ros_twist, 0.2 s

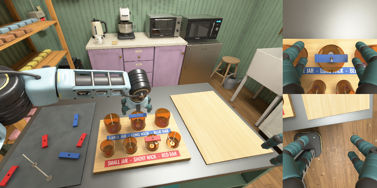R 284 -382 232, 20 -1 -98, -4 -100 0, 76, tips 19 -46 131, 19 46 131, -19 46 131, -19 -47 131. L 562 0 129, 44 4 -90, 9 -100 0, 96, tips 19 56 131, 19 -56 131, -19 -56 131, -19 55 131. Base. Camera 139 -6 546, 78 -3 -62, -4 -100 0

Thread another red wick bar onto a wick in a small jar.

right_twist: {linear: {x: 0.000, y: 0.000, z: 0.000}, angular: {x: 0.00, y: 0.00, z: 0.00}}
right_gripper: {position: 0.077}
right_thumb: {thumb_x: 0.000, thumb_y: 0.000, thumb_z: 0.000}
right_index: {index_x: 0.000, index_y: 0.000, index_z: 0.000}
right_middle: {middle_x: 0.000, middle_y: 0.000, middle_z: 0.000}
right_ring: {ring_x: 0.000, ring_y: 0.000, ring_z: 0.000}
left_twist: {linear: {x: -0.034, y: 0.173, z: 0.100}, angular: {x: 0.03, y: -0.01, z: -0.53}}
left_gripper: {position: 0.096}
left_thumb: {thumb_x: 0.000, thumb_y: 0.000, thumb_z: 0.000}
left_index: {index_x: 0.000, index_y: 0.000, index_z: 0.000}
left_middle: {middle_x: 0.000, middle_y: 0.000, middle_z: 0.000}
left_ring: {ring_x: 0.000, ring_y: 0.000, ring_z: 0.000}
cmd_vel: {linear: {x: 0.000, y: 0.000}, angular: {z: 0.00}}
